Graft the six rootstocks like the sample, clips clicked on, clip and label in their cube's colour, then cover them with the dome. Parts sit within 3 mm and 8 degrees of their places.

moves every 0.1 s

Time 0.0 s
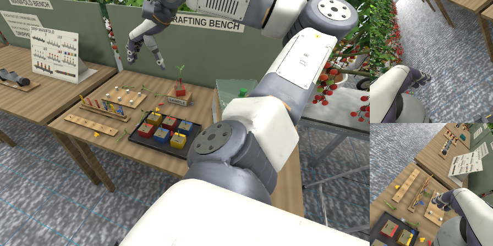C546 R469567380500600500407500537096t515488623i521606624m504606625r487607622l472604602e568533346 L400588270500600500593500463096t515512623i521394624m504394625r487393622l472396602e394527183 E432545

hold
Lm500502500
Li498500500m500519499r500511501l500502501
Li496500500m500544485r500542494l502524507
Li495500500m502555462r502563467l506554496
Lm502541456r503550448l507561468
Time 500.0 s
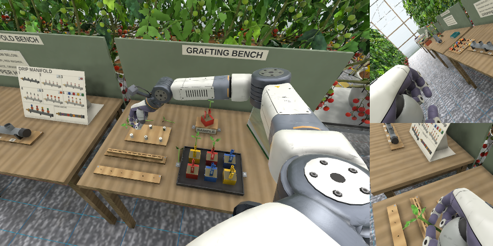C546 R447629366468582453437519576000t517537606i520552608m507543568r490541561l479540555e558571350 L349584268464592516584539463006t517468606i518438607m506456574r490460566l478461559e373576173 E462545

R490492489
R495496495
hold
hold
hold
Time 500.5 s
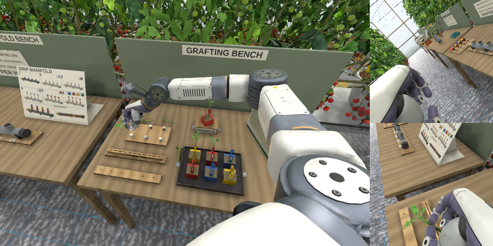C546 R444626363466579449434519573000t517537606i520552608m507543568r490541561l479540555e556571350 L349584268464592516584539463006t517468606i518438607m506456574r490460566l478461559e373576173 E462545

hold
B500500496
B500500488
B500500479
B500500471
B500500463
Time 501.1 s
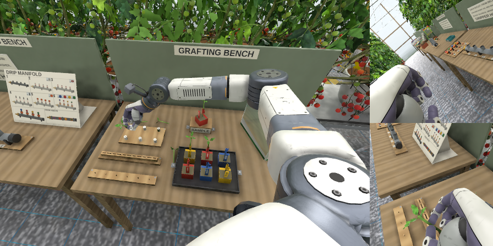C546 R444627363466579449435519573000t517537606i520552608m507543568r490541561l479540555e557571350 L349584268464592516584539463006t517468606i518438607m506456574r490460566l478461559e373576173 E462545

B500500455
B500500449
B500500441
B500500436
B500500430
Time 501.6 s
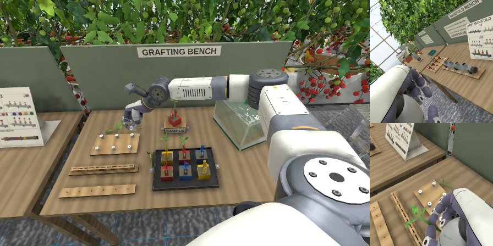C546 R444627363466579449435519573000t517537606i520552608m507543568r490541561l479540555e560571349 L349584268464592516584539463006t517468606i518438607m506456574r490460566l478461559e372576176 E462545

B500500425
B500500422
B500500418
B500500416
B500500414
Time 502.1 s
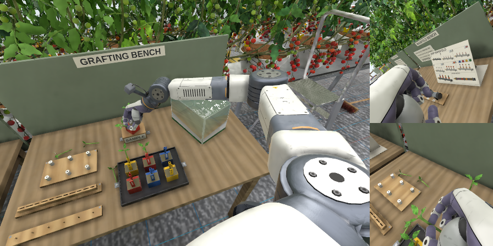C546 R444627363466579449435519573000t517537606i520552608m507543568r490541561l479540555e557571350 L349584268464592516584539463006t517468606i518438607m506456574r490460566l478461559e373576173 E462545

B500500414
B500500415
B500500417
B500500418
B500500420
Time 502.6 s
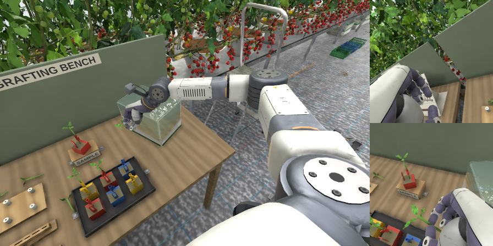C546 R444627363466579449435519573000t517537606i520552608m507543568r490541561l479540555e557571350 L349584268464592516584539463006t517468606i518438607m506456574r490460566l478461559e373576173 E462545

B500500424
B500500429
B500500435
B500500441
B500500447
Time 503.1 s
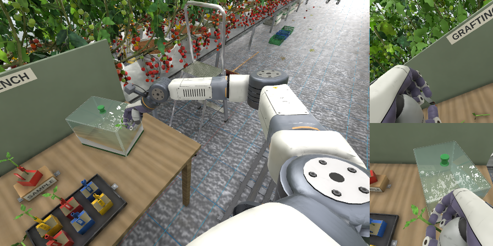C546 R444627363466579449435519573000t517537606i520552608m507543568r490541561l479540555e556571350 L349584268464592516584539463006t517468606i518438607m506456574r490460566l478461559e373576173 E462545

B500500454
B500500462
B500500470
B500500478
B500500486
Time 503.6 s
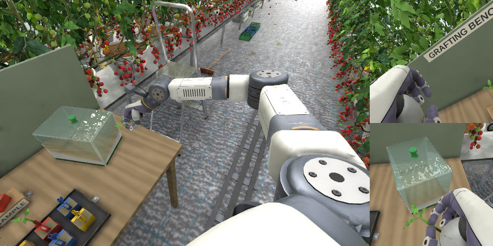C546 R444627363466579449434519573000t517537606i520552608m507543568r490541561l479540555e556571350 L349584268464592516584539463006t517468606i518438607m506456574r490460566l478461559e373576173 E462545

hold
hold
B500500500
E508500
E531500
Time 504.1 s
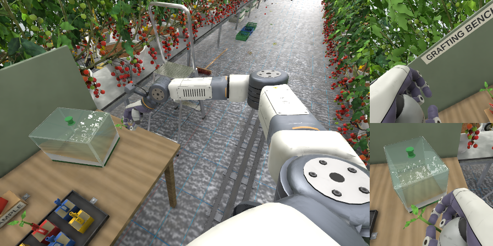C546 R444627363466579449435519573000t517537606i520552608m507543568r490541561l479540555e557572350 L349584268464592516584539463006t517468606i518438607m506456574r490460566l478461559e373576173 E462545

E564500
E599500
E625500
E639500
E639500
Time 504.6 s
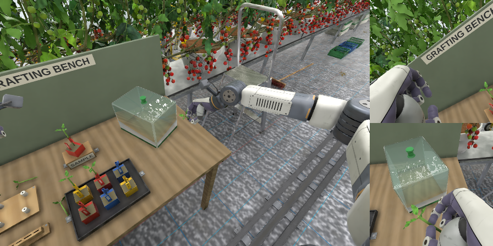C546 R504627374448579468470519594000t517537606i520552608m507543568r490541561l479540555e601571316 L378584326474592529562539432006t517468606i518438607m506456574r490460566l478461559e361576229 E486545

E625500
E598500
E561500
hold
hold
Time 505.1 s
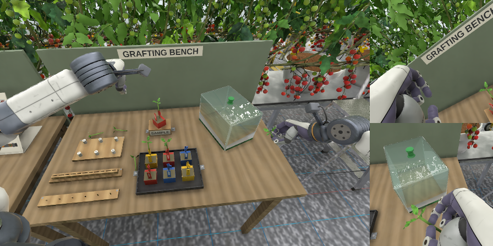C546 R581627349439579500525519595000t517537606i520552608m507543568r490541561l479540555e632571248 L449584376494592539516539409006t517468606i518438607m506456574r490460566l478461559e383576303 E518545

hold
hold
hold
hold
R499496500
R496492501500500501500
